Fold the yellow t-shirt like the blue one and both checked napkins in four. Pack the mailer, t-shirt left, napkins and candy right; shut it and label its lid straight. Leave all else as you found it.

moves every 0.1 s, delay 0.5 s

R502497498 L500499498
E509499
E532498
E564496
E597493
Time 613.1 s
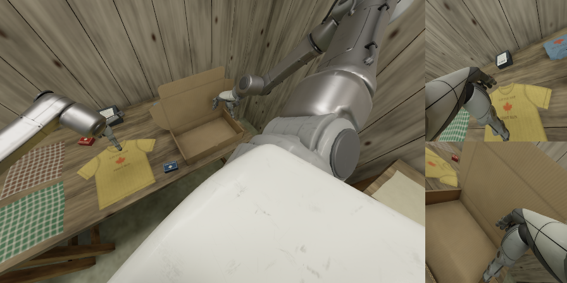C556 R513639390500600500422500562104t509490633i525612635m507613635r489613631e586523353 L391627336500600500578500438104t509510633i525388635m506387635r489387631e375567239 E448556

E624491
E639490
E640490
E628491
E603493
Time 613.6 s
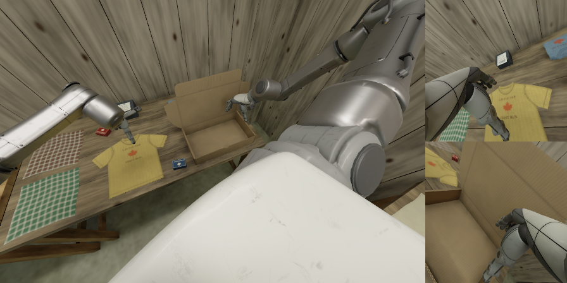C556 R539639385500600500433500574104t509490633i525612635m507613635r489613631e605523338 L409627352500600500567500426104t509510633i525388635m506387635r489387631e378567259 E458555

E569495
hold
hold
hold
L499499499
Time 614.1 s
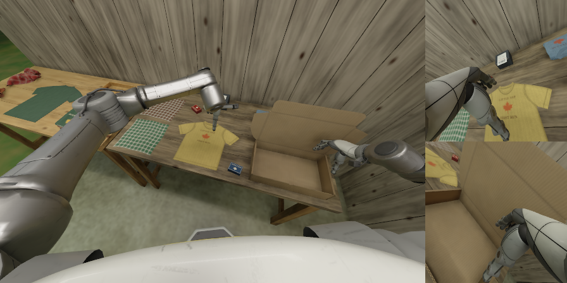C553 R630640321500600500497500600104t509490633i525612635m507613635r489613631e649524241 L510628380500600500503500400104t509510633i525388635m506387635r489387631e426568330 E498552

hold
hold
hold
B502503498
B506510492
B511520484
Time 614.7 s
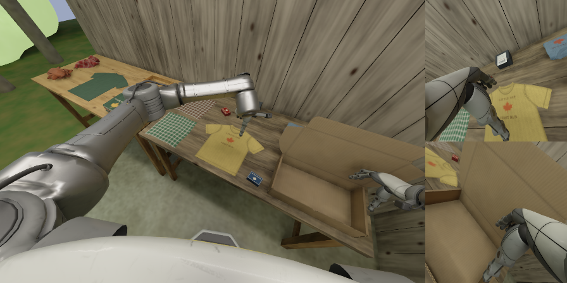C552 R644640295500600500515500599104t509490633i525612635m507613635r489613631e649524214 L537628375500600500485500401104t509510633i525388635m506387635r489387631e445568341 E509552

B517530476
B522539469
B527546463
B530551459
B533555456
B534556454
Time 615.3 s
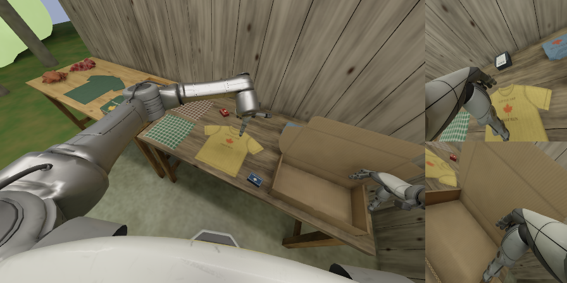C552 R643640296499600500515500599104t509490633i525612635m507613635r489613631e648524216 L536628376499600500485500401104t509510633i525388635m506387635r489387631e444569340 E509552

B534556454
B532554456
B529550460
B526545464
B522538470
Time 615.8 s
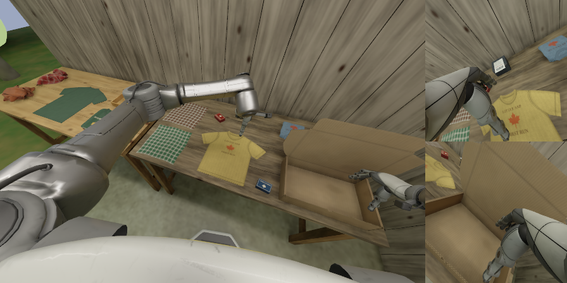C552 R644640296500600500515500599104t509490633i525612635m507613635r489613631e651524215 L536628376500600500485500401104t509510633i525388635m506387635r489387631e446569338 E509552

B517529477
B511519484
B505510492
hold
hold
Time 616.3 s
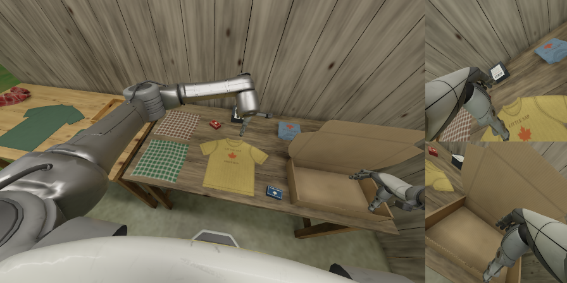C552 R645640295500600500515500599104t509490633i525612635m507613635r489613631e652524214 L537628375500600500485500401104t509510633i525388635m506387635r489387631e447568338 E509552

hold
hold
hold
hold
hold
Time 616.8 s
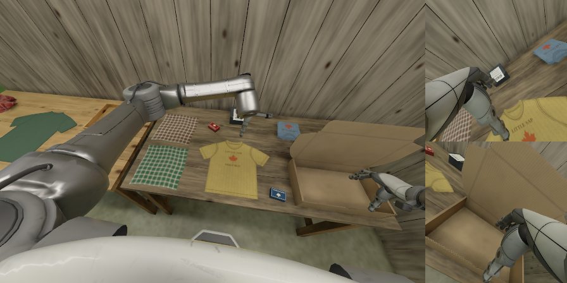C552 R645640295500600500515500599104t509490633i525612635m507613635r489613631e649525213 L537628375500600500485500401104t509510633i525388635m506387635r489387631e446568341 E509552

hold
hold
hold
hold
L498500499499498498500
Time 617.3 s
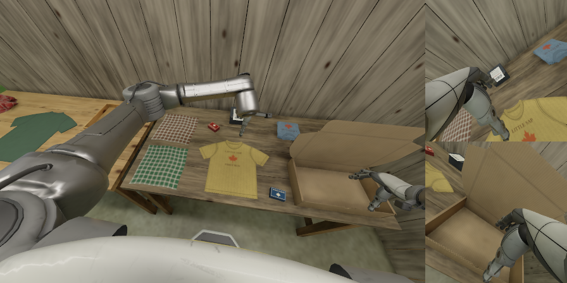C552 R644640295500600500515500599104t509490633i525612635m507613635r489613631e649524214 L537628375500600500485500401104t509510633i525388635m506387635r489387631e445568341 E509552

L499502498497495496500e501501500
L499503497496492494500
L499504496495489492500e500501500
L499505495493486490500e499500500
L499505496491483488500e498500500
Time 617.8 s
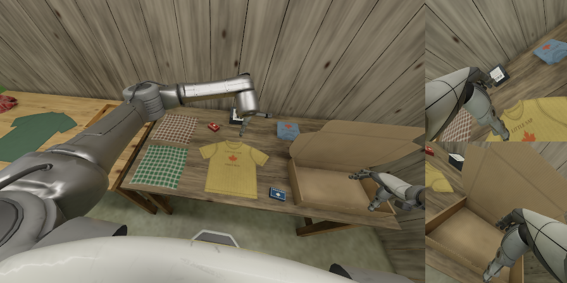C552 R644640295500600500515500599104t509490633i525612635m507613635r489613631e649524214 L537628375500600500485500401104t509510633i525388635m506387635r489387631e445568341 E509552

L499507496489479486500e497501500
L499507496488476485500e497502500
L498507497487473484500e496502499
L497507498486469484500e496502499
L496507499485466483500e496503499
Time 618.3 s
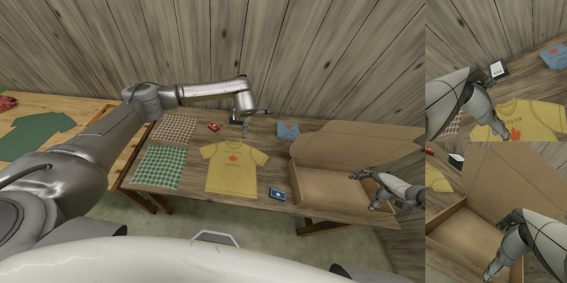C552 R644640295500600500515500599104t509490633i525612635m507613635r489613631e649524214 L537631373515598491505490401104t509510633i525388635m506387635r489387631e444569341 E509552

L495507500483463483500e495503499
L493507501482460484500e495503499
L491507503481457485500e495503499
Re499498503 L490507504480455485500e494503499
L488508505479453486500e493503499
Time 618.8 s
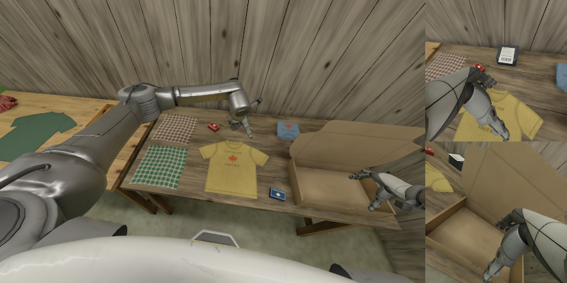C552 R644640295500600500515500599104t509490633i525612635m507613635r489613631e649524214 L539635372550586486545460420104t509510633i525388635m506387635r489387631e441570341 E509552

L485508506478451488500e493503499
L484508505477450489500e494503499
L483508504477450490500e493503499
L482508503477450492500e493503499
L482508502476451493500e494503498
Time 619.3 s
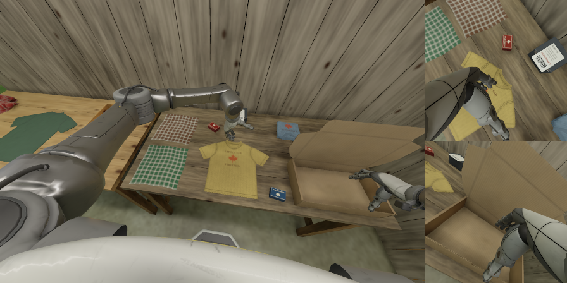C552 R644640295500600500515500599104t509490633i525612635m507613635r489613631e649524214 L536638375575565511566426490104t509510633i525388635m506387635r489387631e436571340 E509552

L482507501475451494500e494503498
L483507500475452495500e494503498
L484506500476454496500e494503498
L487504499477457496500e495504499
L488503499477459497500e495504498
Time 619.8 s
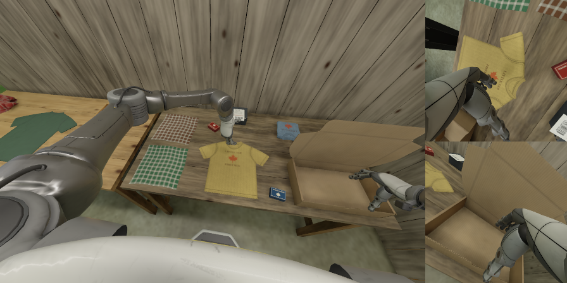C552 R644640295500600500515500599104t509490633i525612635m507613635r489613631e649524215 L527643379556566550521431569104t509510633i525388635m506387635r489387631e431572340 E509552

L489502499478462497500e495503498
L491500500480465498500e496503499
L493499499481468498500e497503499
L495499500482472498500e497503499
L495499501485476498500e498503499
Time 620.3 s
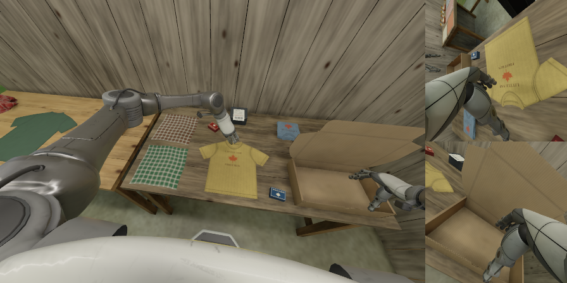C552 R645640295500600500515500599104t509490633i525612635m507613635r489613631e649525214 L518648379517587546446469578104t509510633i525388635m506387635r489387631e427573339 E509552

L496498501488479498500e498502499
L497498501490483498500e498502499
L497498500492488499500
L498499500495492499500
L498499500497496499500
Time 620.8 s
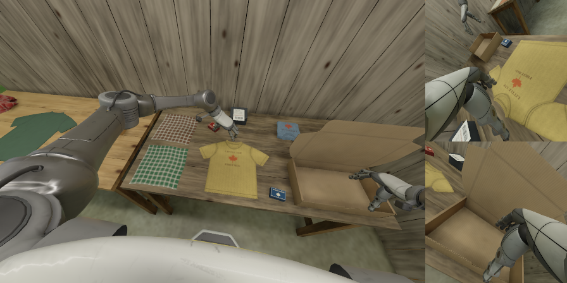C552 R645640295500600500515500599104t509490633i525612635m507613635r489613631e649524214 L513649379500599516408494539104t509510633i525388635m506387635r489387631e424574338 E509552

L499499499499498500500
hold
hold
hold
hold
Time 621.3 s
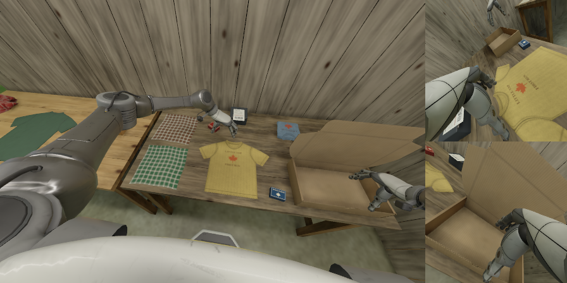C552 R645640295500600500515500599104t509490633i525612635m507613635r489613631e649524214 L513648379500600500401500515104t509510633i525388635m506387635r489387631e422574337 E509552

L498498499
hold
L498498499
hold
hold
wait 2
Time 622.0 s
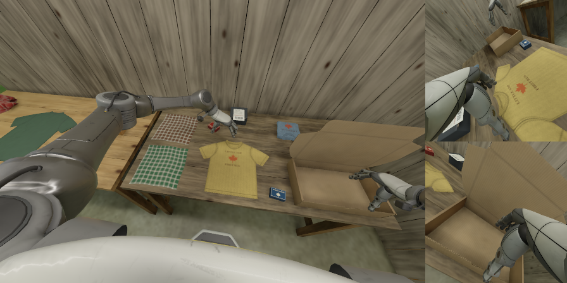C552 R645640295500600500515500599104t509490633i525612635m507613635r489613631e649524214 L512648379500600500401500514104t509510633i525388635m506387635r489387631e422574337 E509552

R499497498
R499496499501500500500
R499496501503501500500
R499496502503501501500
R498497503503501501500 L499499498
R497498505504501501500
R494499507505501501500e503520488
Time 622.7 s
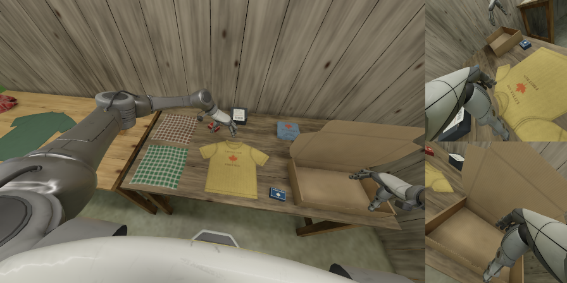C552 R645640296500600500515500599104t509490633i525612635m507613635r489613631e649524214 L512648379500600500401500514104t509510633i525388635m506387635r489387631e422574337 E509552

R492500509505501502500e503525489
R489502511505501503500e504526490
R485504515506500503500e504531495
R479506518505498504500e504534498
R473508521505497505500e503537505
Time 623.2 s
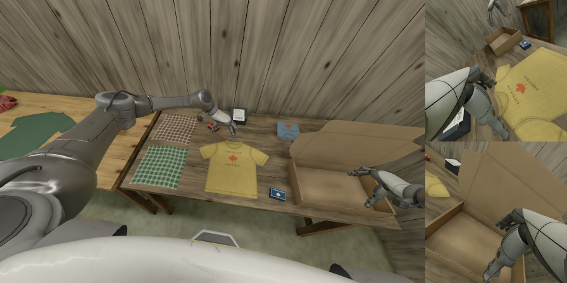C552 R644640299498600506517494598104t509490633i525612635m507613635r489613631e650529210 L512648379500600500401500514104t509510633i525388635m506387635r489387631e421574337 E509552

R467508525505496505500e502540509
R459509528504494505500e502541515
R451508530503492505500e500543523
R444507532503490505500e499540530
R437505533502487505500e497538537
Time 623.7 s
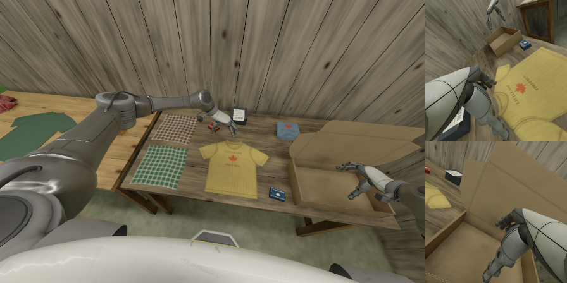C552 R636643308491598515517487598104t509490633i525612635m507613635r489613631e652545206 L512649379500600500401500514104t509510633i525388635m506387635r489387631e422574337 E509552

R430503532502485505500e495536542
R424498529502482504500e492531549
R420495525502480502500e490525553
R417493520501478500500e487519558
R417491514501476499500e484513561
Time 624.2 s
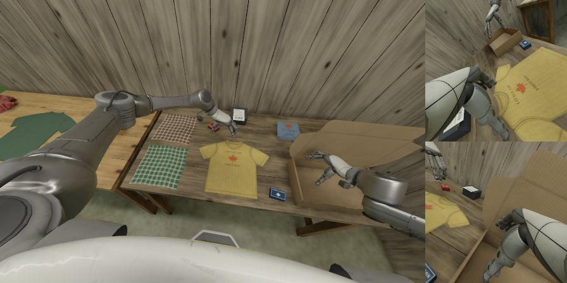C552 R610648325479596518504482598104t509490633i525612635m507613635r489613631e652565216 L512648379500600500401500514104t509510633i525388635m506387635r489387631e421574337 E509552

R419489506502475498500
R424488499502474496500
R430488493502474495500e477493559
R437489489503474494500
R444491484503475493500
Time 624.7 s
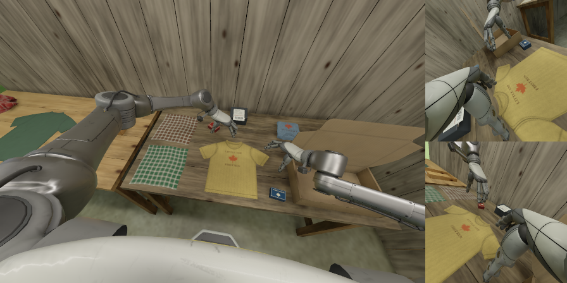C552 R567647339469595510469480593104t509490633i525612635m507613635r489613631e647581242 L512648378500600500401500514104t509510633i525388635m506387635r489387631e422574337 E509552

R452493481502476493500
R461494480502477492500
R469496481503479492500
R475497481502481493500
R481498482502484493500
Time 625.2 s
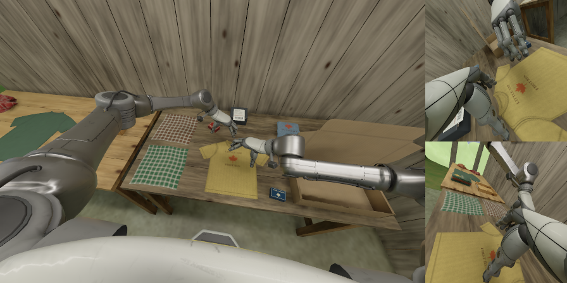C552 R529642336476597501427481566104t509490633i525612635m507613635r489613631e636581274 L512648378500600500401500514104t509510633i525388635m506387635r489387631e422574337 E509552

R487499485502486493500
R491500488501489494500
R494499490501492496500
R496499493501494497500
R498500495
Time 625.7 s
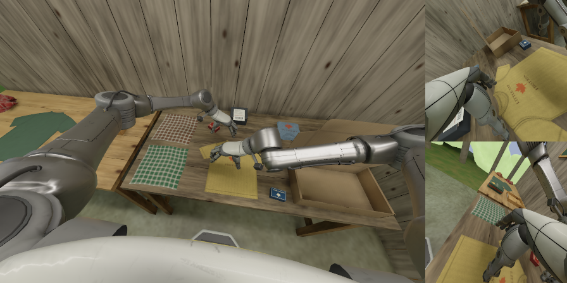C552 R512640326491600498405492531104t509490633i525612635m507613635r489613631e623570296 L513648378500600500401500514104t509510633i525388635m506387635r489387631e422574337 E509552

hold
hold
hold
hold
R500499499
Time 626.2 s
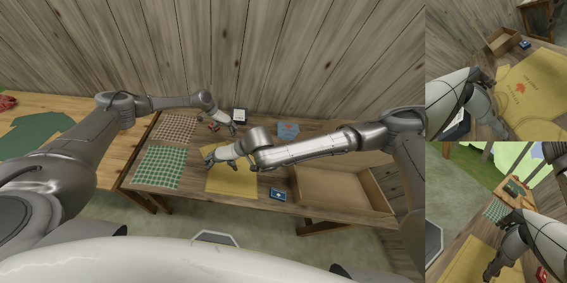C552 R508641321500600500401500514104t509490633i525612635m507613635r489613631e616563304 L513648378500600500401500514104t509510633i525388635m506387635r489387631e422574337 E509552

R500498498
R500498498500499500500
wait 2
R499500499
R499503498t500501500i500499500r500498500 L500502499t500499500i500501500r500502500
R499506498t500509502i500495501m500497500r500495500 L500504498t500491502i500505501m500503500r500505500
R499509498t500502500i500499500m500499500r500499500 L500506498t500498500i500501500m500501500r500501500
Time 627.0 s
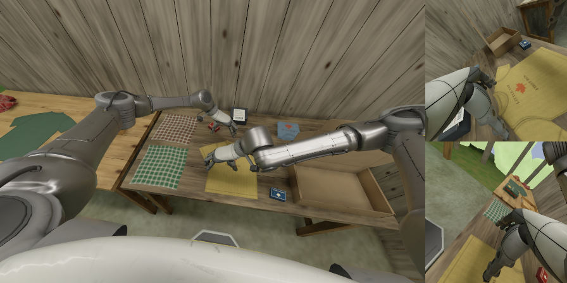C552 R508640321500600500401500514104t509490633i525612635m507613635r489613631e615562304 L513648378500600500401500514104t509510633i525388635m506387635r489387631e422574337 E509552

R499510498t500503500i500497500m500496500r500497500 L499507498t500497500i500503500m500504500r500503500
R499511499t500502500i500496500m500495500r500496500 L499509498t500498499i500504500m500505500r500504500
R498512499t501504500i500495500m500495500r500495500 L500509498t501496500i500505500m500505500r500505500
R498514498t501504500i500496500m500495500r500495500 L500510498t501497500i500504500m500505500r500505500
R498514498t500507501i500496501m500498500r500495500 L500510498t500490501i500505501r500506500
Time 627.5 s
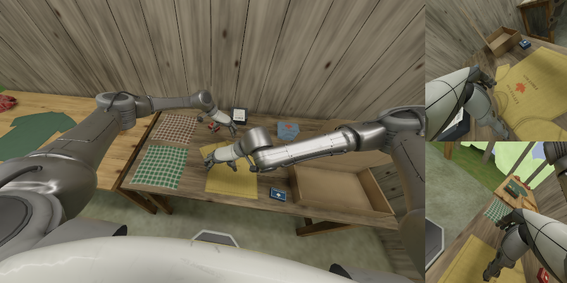C552 R508642321500600500401500514102t509493634i525610635m507612635r489611631e615563304 L513649378500600500401500514102t509507634i525390635m506388635r489389631e422574337 E509552

R499515499t501521501i500488501m500493500r500496500 L500511497t501476500i499512501m500507500r500504500
R498515498t500501500i500498500m500497500r500498500 L500512497t500499500i500502500m500502500
R498515498500501500500t500497499i500500499m500495500r500497500 L500512497t499504499i500500499m500504500r500503500
R498516498t499498499i500501499r500495500 L500512498t499499499i500499499m500503500r500505500
R498516499t500517499i500491500m500494500r500495500 L499512498t501482499i500508500m500506500r500505500
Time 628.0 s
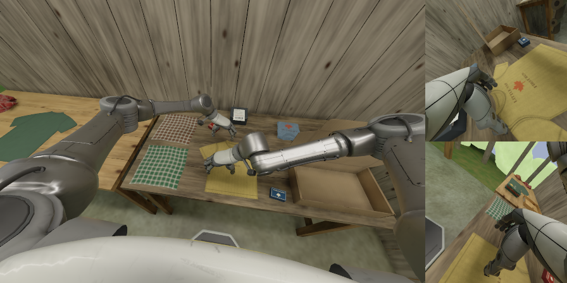C552 R507649320500600500401500514089t510499634i525603636m506605635r489605631e614569304 L513654378500600500401500514090t510502634i525396635m506395635r489395631e423578336 E509552

R498517499t500498499i500499500m500498500r500498500 L499512497t500501500i500501500m500502500r500502500
R498516498t499496499i500499500m500496500r500497500 L500512497t499505500i501502500m500504500r500503500
R498516498t499497500i500497500m500495500r500495500 L500511498t499500500i500501500m500501500r500505500
R498515498t501504500i500496500m500495500r500495500 L500511498500501500500t501484499i500508500m500504500r500505500
R499514499t501505500i500496500m500495500r500495500 L500511497t500499500i500501500r500502500
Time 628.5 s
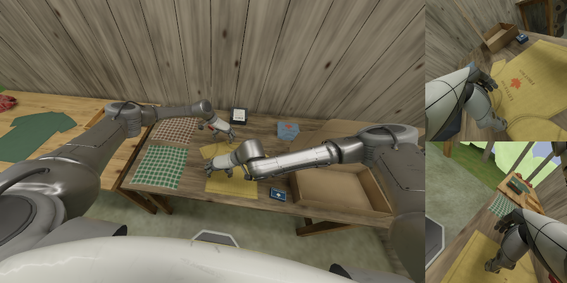C552 R507657320500600500401500515076t511505634i525598636m506598635r489598631e612577302 L513661377500600500401500514074t512493634i524402636m506402635r489402631e425582335 E509552

R499513499t501504500i500496500m500496500r500496500 L500510497t500502500i500502500m500505500r500503500
R499512499t500508500i500496500r500495500 L500509498t499504500i500504500m500505500r500505500
R498511498t501521498i499489499m500494499 L500508499t500499500i500504500m500505500r500505500
R498510498t500501500i500499500m500497500 L500507498t501497500i500505500m500505500r500505500
R499509498t500497500i500498500m500496500r500496500 L500506497t501496500i500505500m500505500r500504500
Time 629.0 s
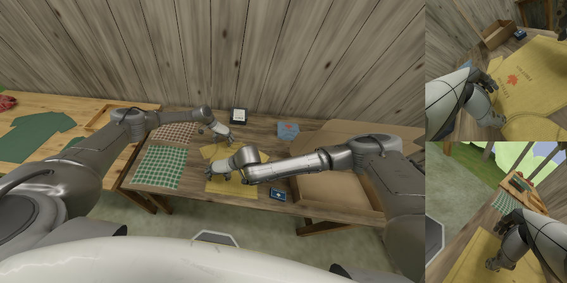C552 R505667320500600500401500515065t512510634i525591636m506591635r489592631e610584301 L512668376500600500401500514059t513483634i525409636m506406635r489409631e427587333 E509552

R500507499t499494500i501500500r500497500 L499506498t500492499i500505499m500502499
R500504499 L500503499501500500500t501480496i499512498m500506499
Rt500501500 Lt500501500i500501500m501500500
Li501497501m500500501
hold
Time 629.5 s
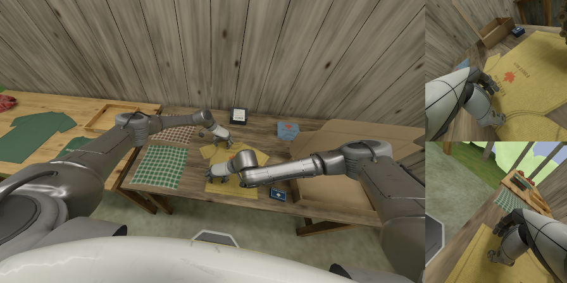C552 R505673320500600500401500515042t514525633i524582635m506584635r489586631e608589299 L513674376500600500401500515053t513483634i525414636m506414635r489415631e429590332 E509552

Li500498500
hold
hold
L500498498
hold
